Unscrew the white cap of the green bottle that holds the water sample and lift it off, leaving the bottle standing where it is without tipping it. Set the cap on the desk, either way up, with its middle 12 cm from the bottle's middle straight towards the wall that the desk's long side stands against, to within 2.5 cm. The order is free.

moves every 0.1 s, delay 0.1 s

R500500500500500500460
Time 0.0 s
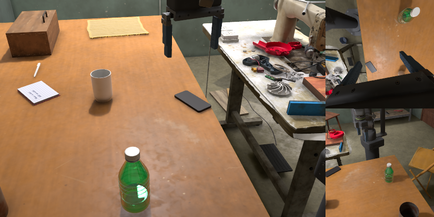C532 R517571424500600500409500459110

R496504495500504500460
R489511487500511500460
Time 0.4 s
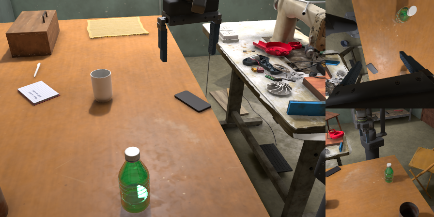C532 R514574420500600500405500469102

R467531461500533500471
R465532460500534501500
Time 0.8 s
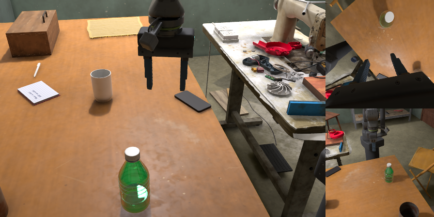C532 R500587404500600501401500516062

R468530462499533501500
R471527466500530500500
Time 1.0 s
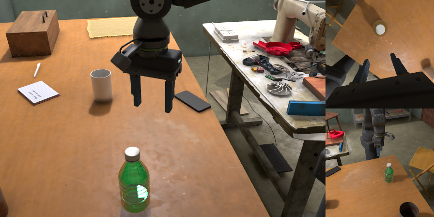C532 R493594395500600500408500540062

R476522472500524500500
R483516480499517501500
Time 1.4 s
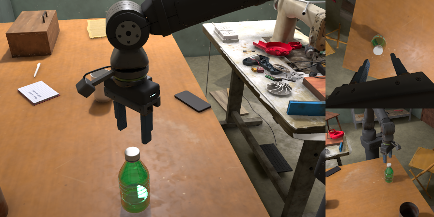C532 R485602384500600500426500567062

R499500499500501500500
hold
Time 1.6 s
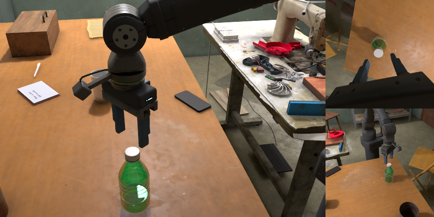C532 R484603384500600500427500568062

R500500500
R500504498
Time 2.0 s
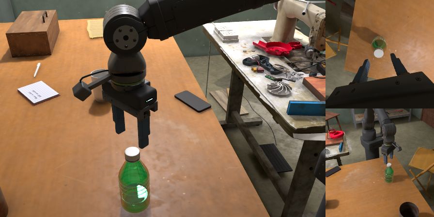C532 R484604383500600500427500568062

R499521498
R500520499
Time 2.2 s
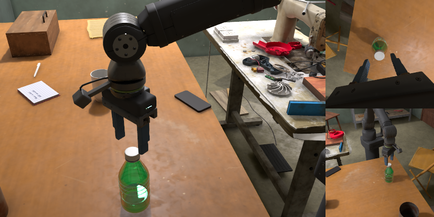C532 R484608382500600500427500568062

R500516499
R501509500
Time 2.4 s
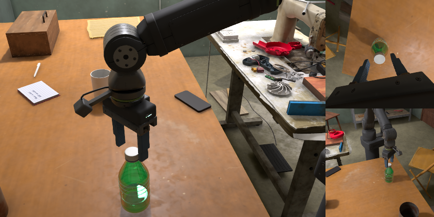C532 R484612382500600500427500568062

R500504500
hold
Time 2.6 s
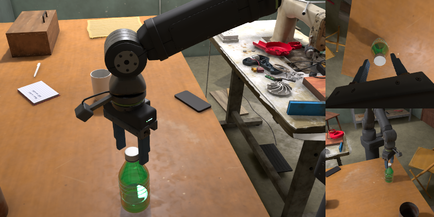C532 R484613382500600500427500568062

hold
R500500500500500500460
R500500500500500500460
R500500500500500500460
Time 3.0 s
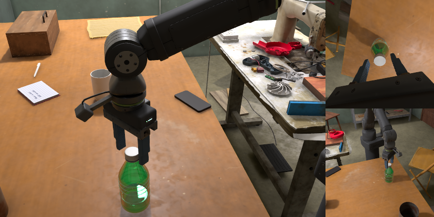C532 R484613382500600500427500568062

hold
R500500500500500500460
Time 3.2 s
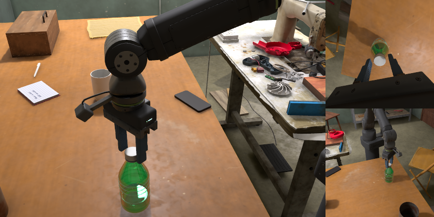C532 R484613382500600500427500568049

R500500500500500500469
hold
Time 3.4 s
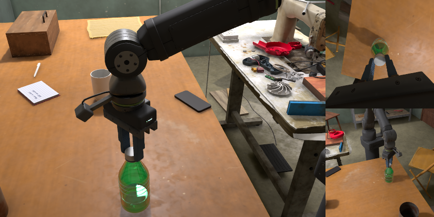C532 R484613382500600500427500568031

R500503500
R500509500
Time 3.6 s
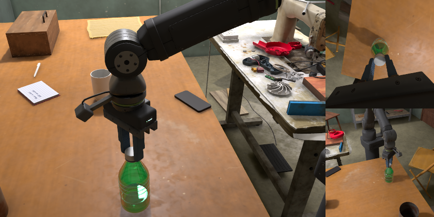C532 R484613382500600500427500568031

R500511500500497500500
R500512500500492500500
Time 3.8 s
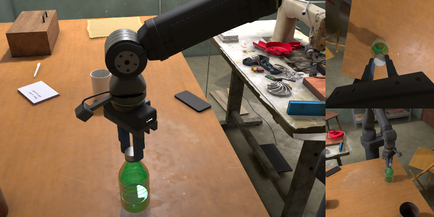C532 R484613382500600500427500568031

R500512500500482500500
R500512500500472500500
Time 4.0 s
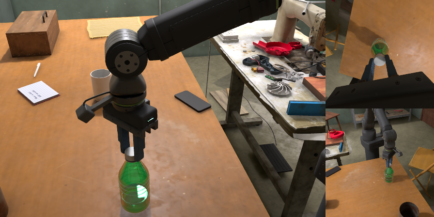C532 R484613382500600500422500562031

R500512500500460500500
R500512500500451500500
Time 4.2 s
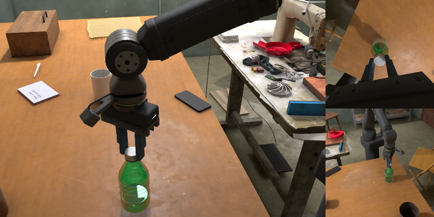C532 R484613382500600500410500543031

R500512500500446500500
R500511500500445500500
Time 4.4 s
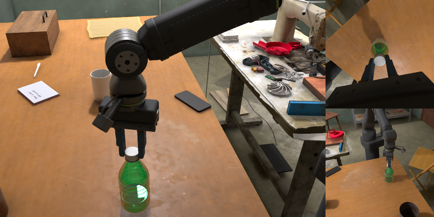C532 R484613382500600500400500506031

R500510500500446500500
R500510500500445500500
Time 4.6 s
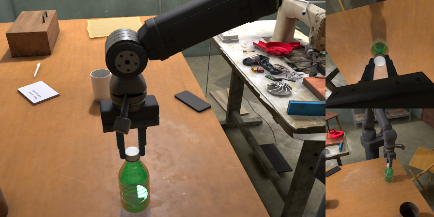C532 R484613382500600500406500467031

R500509500500445500500
R500508500500445500500
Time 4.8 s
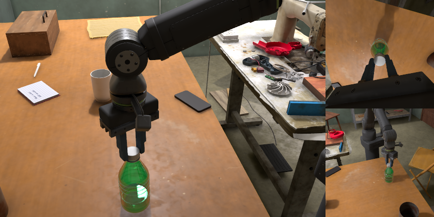C532 R484613382500600500426500433031

R500508500500446500500
R500507500500444500500
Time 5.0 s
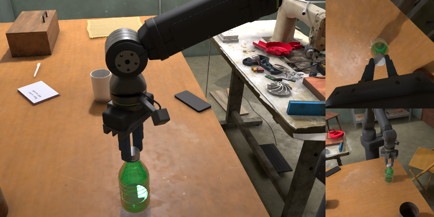C532 R484613382500600500457500410031

R500506500500445500500
R500506500500445500500
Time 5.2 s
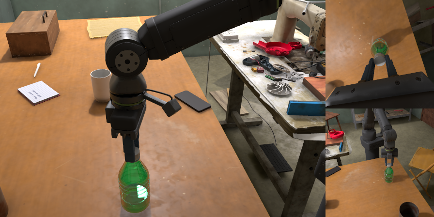C532 R484613382500600500496500400031

R500505500500445500500
R500504500500445500500
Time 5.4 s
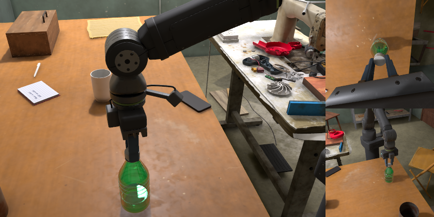C532 R484613382500600500535500406031

R500504500500445500500
R500503500500445500500
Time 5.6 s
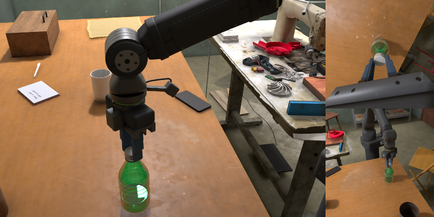C532 R484613382500600500568500427031

R500503500500445500500
R500503500500445500500
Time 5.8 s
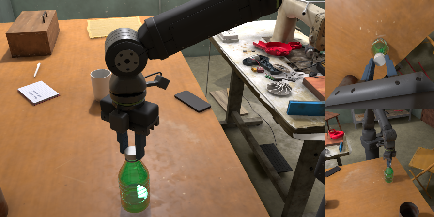C532 R484613382500600500591500459031

R500503500500444500500
R500503500500445500500
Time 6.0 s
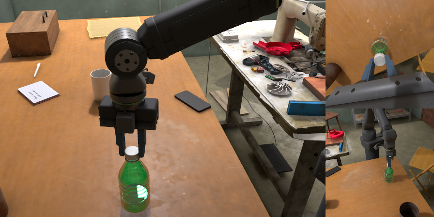C532 R484613382500600500600500498031

R500503500500445500500
R500503500500445500500
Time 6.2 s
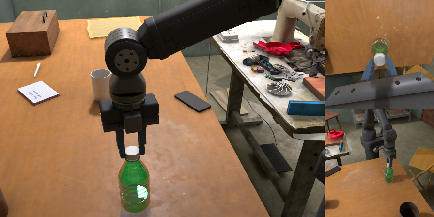C532 R484613382500600500593500537031

R500503500500446500500
R500503500500445500500
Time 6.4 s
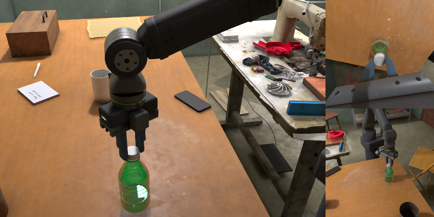C532 R484613382500600500572500570031

R500503500500450500500
R500503500500461500500
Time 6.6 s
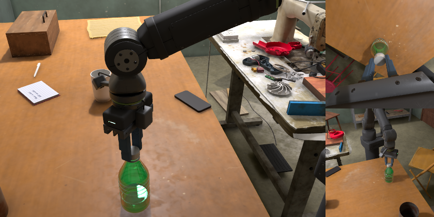C532 R484613382500600500540500592031

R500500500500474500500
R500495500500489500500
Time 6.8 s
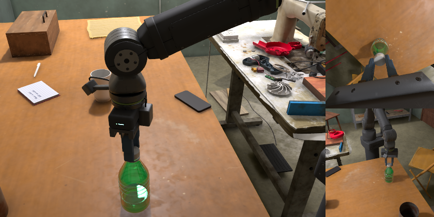C532 R484613382500600500515500599031

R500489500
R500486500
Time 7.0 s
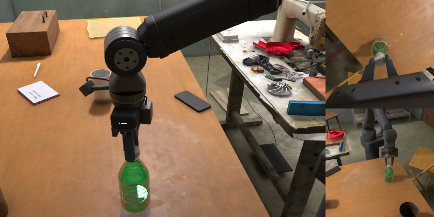C532 R484612382500600500510500599031

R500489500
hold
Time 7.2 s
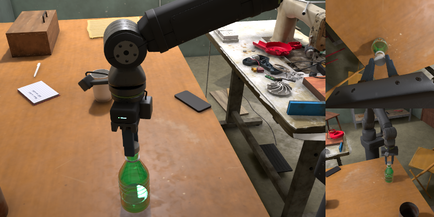C532 R484609382500600500510500599032

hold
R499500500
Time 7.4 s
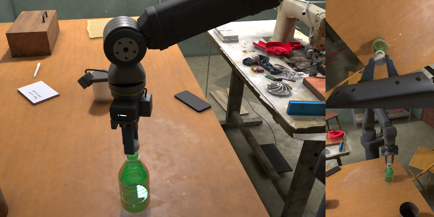C532 R484608382500600500510500599032

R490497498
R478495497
